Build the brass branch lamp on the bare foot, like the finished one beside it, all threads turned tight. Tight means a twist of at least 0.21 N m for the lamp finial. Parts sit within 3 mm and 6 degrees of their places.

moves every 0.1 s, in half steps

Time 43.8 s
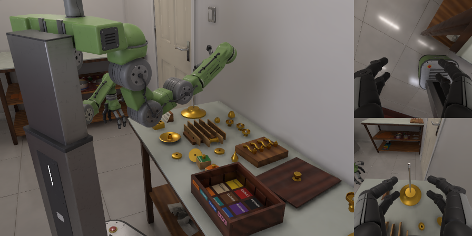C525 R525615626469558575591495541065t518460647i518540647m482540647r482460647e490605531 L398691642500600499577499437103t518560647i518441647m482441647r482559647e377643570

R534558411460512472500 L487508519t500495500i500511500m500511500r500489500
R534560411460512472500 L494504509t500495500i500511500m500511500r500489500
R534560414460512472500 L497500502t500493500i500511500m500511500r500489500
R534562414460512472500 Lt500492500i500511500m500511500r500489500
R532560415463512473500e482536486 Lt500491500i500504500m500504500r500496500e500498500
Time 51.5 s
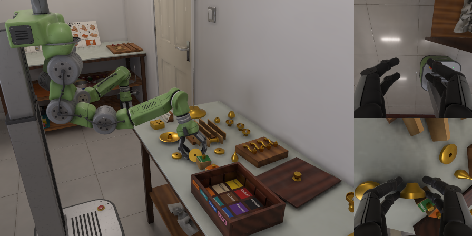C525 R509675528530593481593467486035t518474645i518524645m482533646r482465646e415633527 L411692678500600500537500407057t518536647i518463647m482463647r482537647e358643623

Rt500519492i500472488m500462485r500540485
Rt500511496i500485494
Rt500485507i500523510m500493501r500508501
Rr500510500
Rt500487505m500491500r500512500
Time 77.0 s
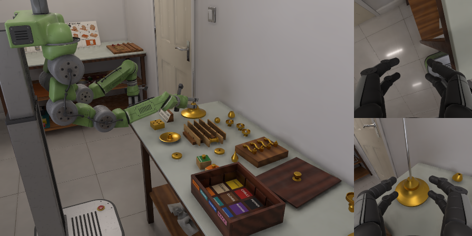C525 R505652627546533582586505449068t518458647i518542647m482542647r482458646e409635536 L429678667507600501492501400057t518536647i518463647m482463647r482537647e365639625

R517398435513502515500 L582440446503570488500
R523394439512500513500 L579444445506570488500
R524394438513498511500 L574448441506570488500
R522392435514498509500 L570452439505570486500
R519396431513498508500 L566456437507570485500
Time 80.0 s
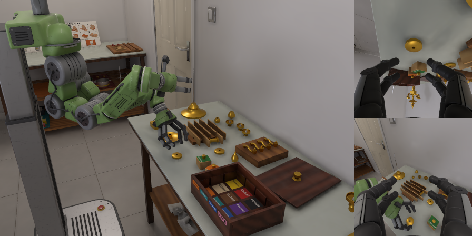C525 R492595524547534581587500450067t518458647i518542647m482542647r482458646e409618508 L489665531543575450573503568057t518536647i518463647m482463647r482537647e395642593

L502520486501510494500
L499508496500504497500
Re530546480 L498504501e500498500
L498502501
R497500500 L500500500500500500500
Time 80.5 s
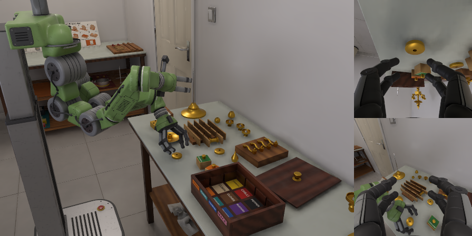C525 R491595524547534581587500450067t518458647i518542647m482542647r482458646e413624506 L489668529543574449577500564057t518536647i518463647m482463647r482537647e395642593

L498498501
hold
hold
R495498504 L497496502
R495498504 L498496504
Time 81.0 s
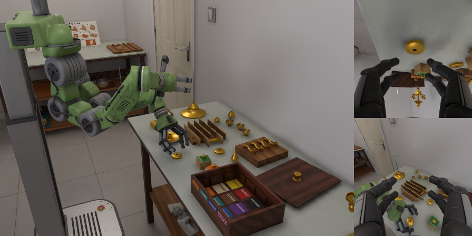C525 R491595525547534581587500450067t518458647i518542647m482542647r482458646e412623506 L489668529543574449577500564057t518536647i518463647m482463647r482537647e395642593

hold
R497498502 L497498502
hold
hold
L497522502
L496544505
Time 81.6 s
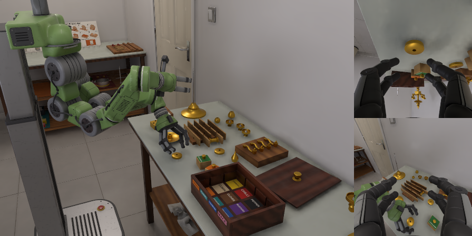C525 R491595525547534581587500450067t518458647i518542647m482542647r482458646e412624506 L489669529543574449577500564057t518536647i518463647m482463647r482537647e395642593

L495542506
L497524502
L497514500
hold
Lt500501500
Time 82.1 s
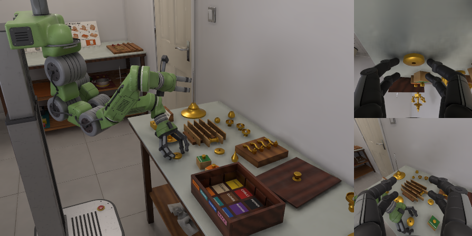C525 R491595525547534581587500450067t518458647i518542647m482542647r482458646e412624506 L489676530543574448577500564057t518537647i518463646m482463647r482537647e393644594

hold
Rt500503500i500497500m500497500r500503501 Lt500497500i500502501m500503500r500497500
Rt500505500i500495500m500495500r500505501 Lt500491500i500508501m500508500r500492500
Rt500505500i500495500m500495500r500505500 Lt500488500i500512500m500512500r500488500
Rt500505500i500495500m500495500r500505500 Lt500487500i500512500m500512500r500488500
Rt500502500i500497500m500497500r500503500 Lt500501500i500513500m500511500r500489500
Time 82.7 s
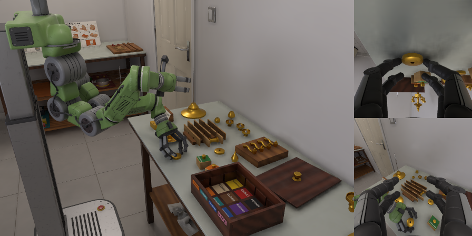C525 R491595525547534581587500450057t518464647i518537647m482537647r482463647e412624506 L489675529543574448577501564042t518527647i518469647m482474647r482526647e394643594

Rt500507499i500489498m500489498r500511498 Li500501500m500505500r500495500
Rt500502500i500497500m500497500r500503500 Lt500494499i500506499m500503499r500497499
Rt500500501i500501500m500501500r500499500 Lt500485497i500515496m500511496r500489496
Rt500498501m500504501r500497501 Lt500479494i500525492m500520492r500480492
Rt500499500 Lt500481493i500529490m500520491r500480491
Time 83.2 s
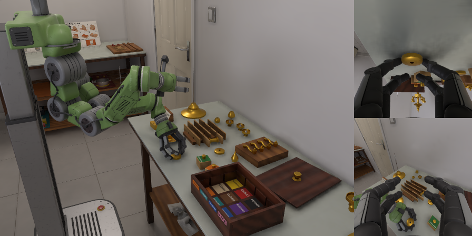C525 R491595525547534581587500450051t518466647i518533646m482533646r482467646e412624506 L489675529543574448577501564040t518525647i518469647m482489643r482511643e394644594

R501502504499498498500 L497502502t500480493i500530490m500513494r500487494
R516520518487490489500 L498488504m500508497r500492497
R536538533476480480500 L500468507
R550552545466470470500 L508436524500494497500
R555560552457466462500 L512418548500486500500t500483494i500526492m500504498r500496498
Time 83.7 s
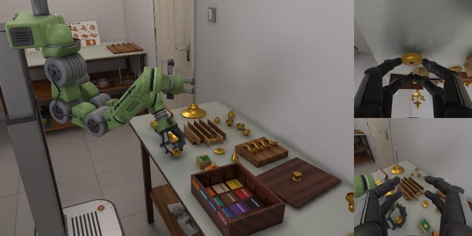C525 R498603531540541582592481464052t518466647i518534646m482534647r482466647e418624507 L490669532544574449575500566039t518525647i518470647m482494641r482506641e394643594

R553560553453464460500 L516416570500480500500t500481494i500528491m500507497r500493497
R551556550453462460500 L521422584500478500500i500529490m500508496r500492496
R550552548452462458500 L523426590500474500500i500530490
R550552548452462458500 L527430594500472500500t500480493
R549552546453462460500 L527434594500472500500
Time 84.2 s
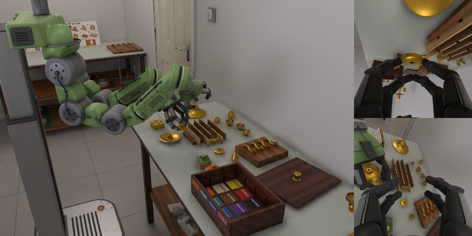C525 R513619544532562572581443514052t518466647i518534646m482534647r482466647e432625512 L497649554554574460560500580039t518525647i518470647m482494641r482506641e398639599

R547552545453462460500 L527436594500470500500
R546554546452464458500 L527436594500470500500
R547554548452464458500 L528436596502472499500
R548556549455464459500 L527436594502474499500
R551556550456464460500 L523440590500474500500
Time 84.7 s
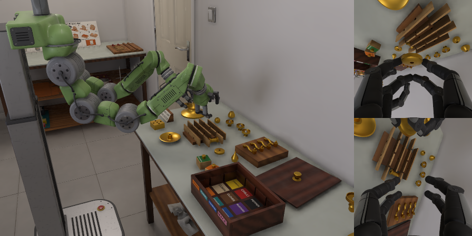C525 R527635555535577553544437564052t518466647i518534646m482534647r482466647e441629523 L505633579562574475537500593039t518525647i518470647m482494641r482506641e405632605

R549554546459468463500 L520446579500478500500
R542546541465474469500 L517454564500484500500
R531538532475480476500 L512466551500488500500
R521526522483486483500 L507474534502492499500
R512514513490494490500 L502484520502496499500
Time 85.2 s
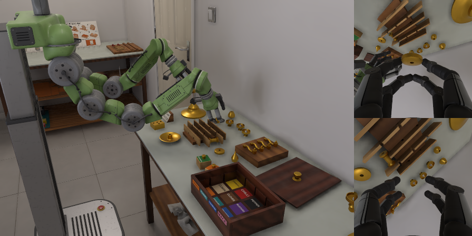C525 R538647565543581539512451587052t518466647i518534646m482534647r482466647e443632531 L511622596565574484523500597039t518525647i518470647m482494641r482506641e410625610

R505506506495498494500 L500490510
R500500503
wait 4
R497498500 L497498500
hold
hold
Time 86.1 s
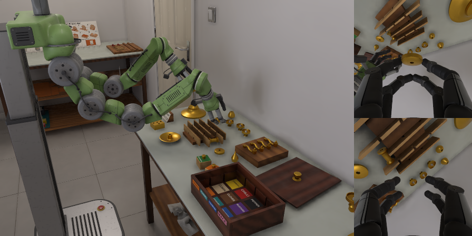C525 R539649565545581538510453588052t518466647i518534646m482534647r482466647e443632531 L511622597565574485522500597039t518525647i518470647m482494641r482506641e411624610

R498498501 L496498501
hold
hold
B501495506
B502485516
B504474527
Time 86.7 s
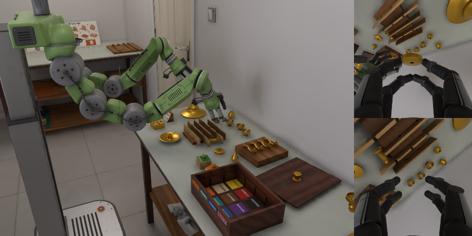C525 R541648569544581539507453588052t518466647i518534646m482534647r482466647e445632531 L511621599566574487519500598039t518525647i518470647m482494641r482506641e411624609

B506465537
B508457546
B510450553
B511446558
B511443562
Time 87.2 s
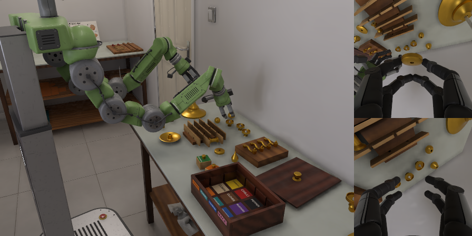C525 R552649583535581547491453588052t518466647i518534646m482534647r482466647e463632529 L517622607567574500501500600039t518525647i518470647m482494641r482506641e416624599

B511442563
B512443562
B511446558
B510450554
B508457547
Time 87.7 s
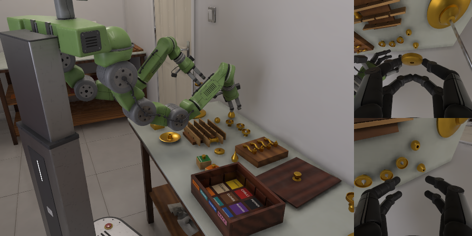C525 R560649603524581554472453584052t518466647i518534646m482534647r482466647e485632530 L521622619565574514479500598039t518525647i518470647m482494641r482506641e423624589

B506465538
B504474528
B503484517
R494496499
hold
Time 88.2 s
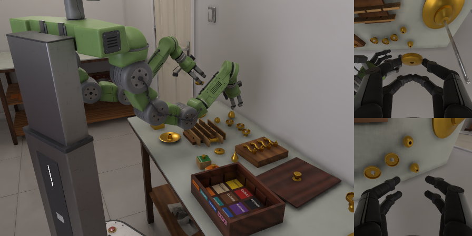C525 R562649609520581555466453581052t518466647i518534646m482534647r482466647e494632532 L521622623564574519472500596039t518525647i518470647m482494641r482506641e427625585

hold
hold
hold
R501502502499498498500 L500494500
R504516522494490485500 L493474517500494500500
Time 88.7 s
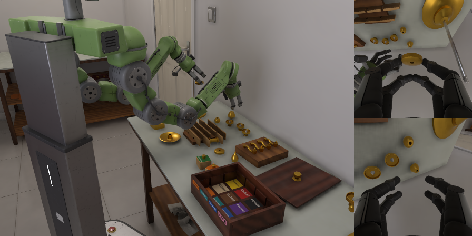C525 R562649610521581555464454581052t518466647i518534646m482534647r482466647e494632532 L521621623564574519471500596039t518525647i518470647m482494641r482506641e427624585

R509530546490480470500 L487450537500488500500
R512540561487472458500 L483432555500482500500
R513542565484466450500 L481420566500478500500
R512540561484468450500 L480416571500476500500
R510536552487472458500 L482428567500478500500
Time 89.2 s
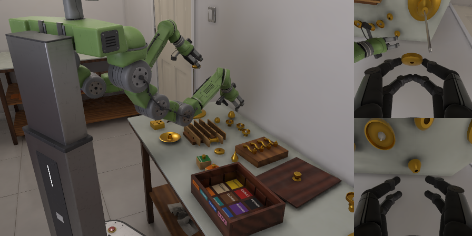C525 R566660626537578551431486571052t518466647i518534646m482534647r482466647e491633540 L517602640559574530454500589039t518525647i518470647m482494641r482506641e432611592

R509528540489480468500 L484464556502486499500
R507520530494486478500 L488500541
R501512519498492487500 L489522523
R499506508500496493500 L495526506
L496520498
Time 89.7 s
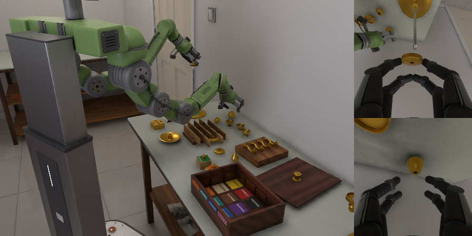C525 R568665632543574551423500564052t518466647i518534646m482534647r482466647e490632543 L516604648558574533451500587039t518525647i518470647m482494641r482506641e431609596

L498508497
L498502497
hold
hold
R497498500
Li499529490
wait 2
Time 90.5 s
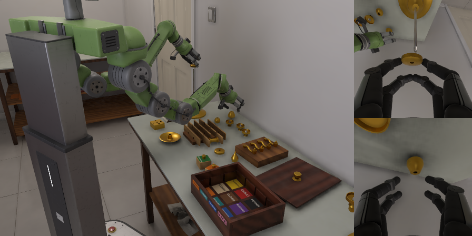C525 R568665632543574552423500564052t518466647i518534646m482534647r482466647e490633543 L516605648558574533451500587039t518525647i518470647m482494641r482506641e431610596

L494500502
L491502504
L491502504
L491502504
L493506500
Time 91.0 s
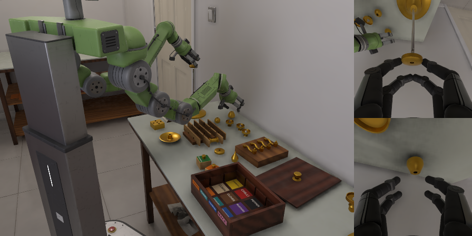C525 R568665632543574552423500564052t518466647i518534646m482534647r482466647e490633543 L514606649558574533451500587039t518525647i518470647m482494641r482506641e430611596

L494510499
L496510498
L497510500
L499508498
L497506500
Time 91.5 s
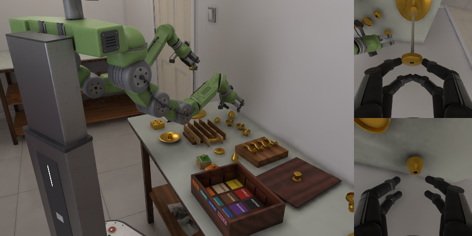C525 R568665632543574552423500564052t518466647i518534646m482534647r482466647e490633543 L514610649559574533451500587039t518525647i518470647m482494641r482506641e429613596

L496504498i499529491
Li499529491
Li499529491
Li499529491
R497498500 L496502498i499529491
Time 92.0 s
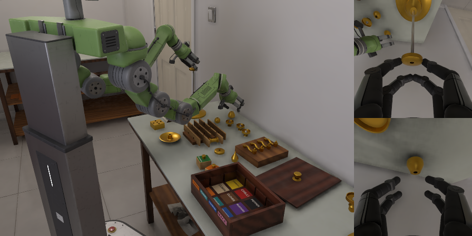C525 R568665632543574552423500564052t518466647i518534646m482534647r482466647e490633543 L514610649559574533451500587039t518525647i518470647m482494641r482506641e429614596

R491510501 L496522498i499529491
R485524503 L497550500t501480493i499529491
R487534502 L497576500i499529491
R493534500 L496588498i499529491
R496528498 L496594498i499529491
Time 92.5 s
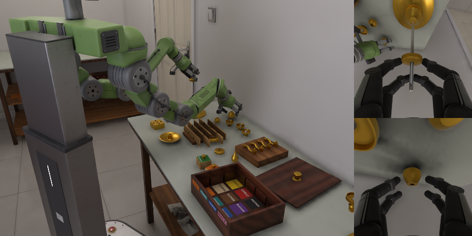C525 R566673633543574552423500564052t518466647i518534646m482534647r482466647e489634542 L514628649558574533451500587039t519525647i518470647m482494641r482506641e425623593

R499516498 L498596497i499529490
R499506498 L498596497
L496594498
L496588498
L496576498
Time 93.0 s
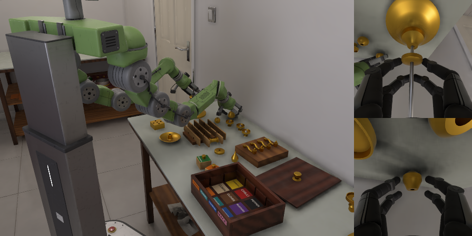C525 R567674633543574552423500564052t518466647i518534646m482534647r482466647e489635542 L514653649558574533451500587039t519525647i518470647m482494641r482506641e418635589

L498550497
L496528498
hold
L496502498
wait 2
Rt500506500i500495500m500494500r500506500 Lt500490497i500515496m500504498r500496498
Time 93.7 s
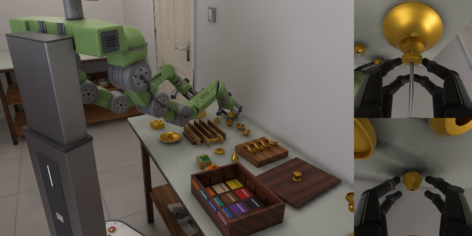C525 R567674633543574552423500564052t518466647i518534646m482534647r482466647e489635542 L514659649559574533451500587039t519525647i518470647m482494641r482506641e416637588

Rt500511500i500489500m500489500r500511500 Lt501500500i500501500m500501500r500499500
Rt500512500i500488500m500488500r500512500 Lt500501500i500499500m500499500r500501500
Ri500489500m500489500r500511500 Lt500501500i500499500m500498500r500502500
Rt500505498i500494498m500495498r500506498 Lt500501500i500498500m500498500r500502500
Rt500512495i500482493m500486494r500514494 Lt500502500i500498500m500497500r500503500
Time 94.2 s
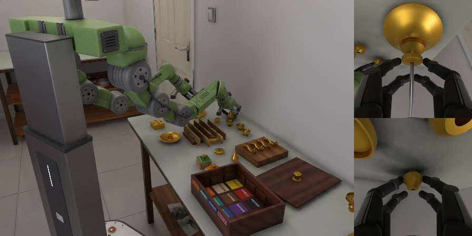C525 R567674633543574552423500564036t518474647i518526647m482520646r482481646e489635542 L514659649559574533451500587044t519528647i518467647m482492642r482508642e416637588

Rt500520491i500472488m500478489r500522489 L500498500t500508500i500493500m500484503r500516503
Rt500520492 Lt499512499i500488499m500475504r500525504
Rt500523492i500469488m500487495r500513495 Lt499515499i500485499m500472504r500528504
Lt500508499i500490499m500480502r500521502
Lt500503500i500496500m500488501
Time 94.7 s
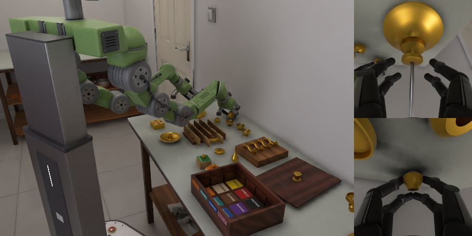C525 R567674633543574552423500564033t518476646i518525646m482506640r482495641e489635542 L515659649558574533451500587074t518543646i518453646m482463646r482537646e417637588

Li500501500
R497486500 L487486492i500504500
R497468500 L468462484i500505500
R490436500 L448444469i500503500m500499500r500501500
R477402502 L429438453e470518480
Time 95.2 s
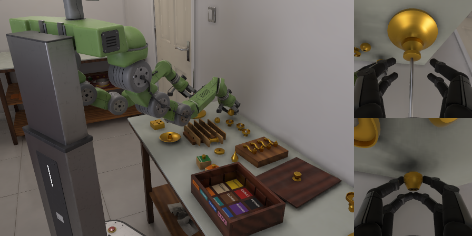C525 R566668633543574552423500564033t518476646i518526646m482506641r482495641e489634542 L509652646559574533451500587071t518543647i518456646m482458647r482542646e413639586

R461384508 L418454438e460530472
R455378513 L413482427498502501500
R449382515 L411510421
R445382516 L412524420498502501500
R445382516 L415534421
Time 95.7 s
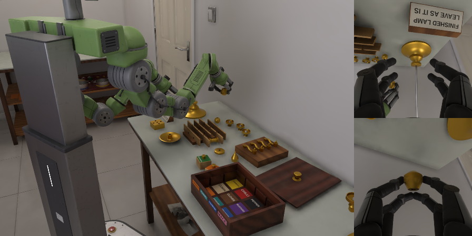C525 R555638636543574552423500564033t518476646i518526646m482506641r482495641e487627548 L486649627559574533451500587070t518543647i518456646m482457647r482542646e396649574

R443382517 L418540421500504500500
R439386517 L425546431
R431390518 L436548443
R424400521 L454544457
R414412525 L469538471
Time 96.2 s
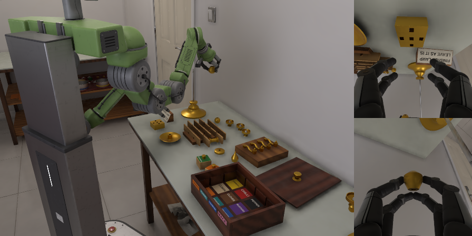C525 R537609641543574552423500564033t518476646i518526646m482506641r482495641e482613558 L468661611559574532453500588070t518543647i518456646m482457647r482542646e373655559

R410440526e461468538 L481526481e479500488
R410474526 L490516490498502501500e487502492
R424500521 Le496504498
R442508515
R463508507
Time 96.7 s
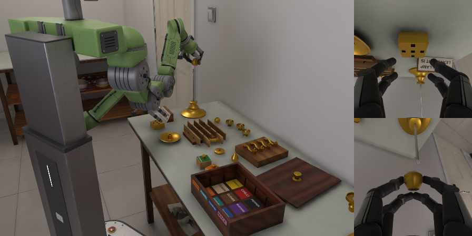C525 R516603648543574551424500564033t518477646i518526646m482506641r482495641e472611564 L465665609559574531454500589070t518543647i518456646m482457647r482542646e369656557

R480504502
R492500499
hold
L499500498
hold
hold
hold
Rt500521492i500468487r500510495
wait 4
L500498497
hold
hold
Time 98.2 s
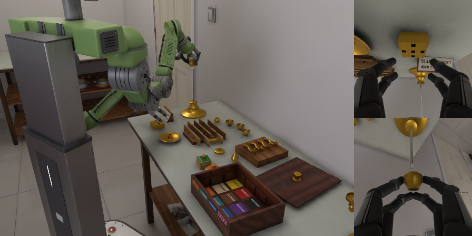C525 R514604649543574552423500564033t518476646i518526646m482506641r482495641e470611564 L465665609559574531454500589070t518543647i518456646m482457647r482542646e369655557

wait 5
R503500498
R506502498
R506502498
R504504499
R502508499
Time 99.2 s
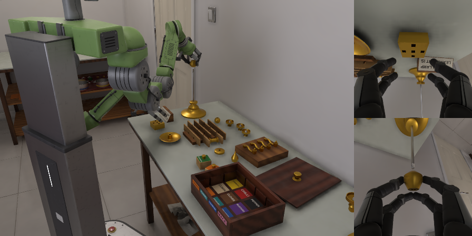C525 R515605649543574552423500564033t518476646i518526646m482506641r482495641e471612564 L465665609559574531454500589070t518543647i518456646m482457647r482542646e369655557

R500512497
R499512496
R499510496
R499508498
R499506498
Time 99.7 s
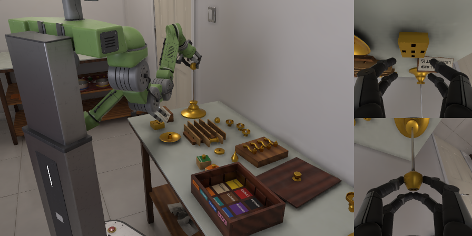C525 R515609650543574552423500564033t518476646i518526646m482506641r482495641e470614563 L465665609559574531454500589070t518543647i518456646m482457647r482542646e369655557

hold
hold
hold
R499522496 L498520494500498500500
R499548496 L496540491500496500500
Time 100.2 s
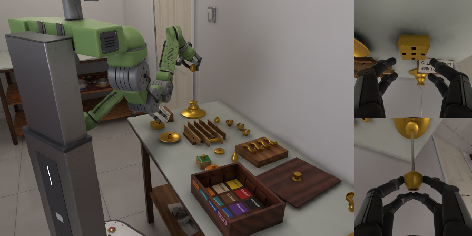C525 R515613649543574551423500564033t518476646i518526646m482506641r482495641e470616562 L465668608559574531453500588070t518543647i518456646m482457647r482542646e368656556

R500572497 L495540494
R499582498 L498528497
R499590498 L499514498
R499590498
R500590497
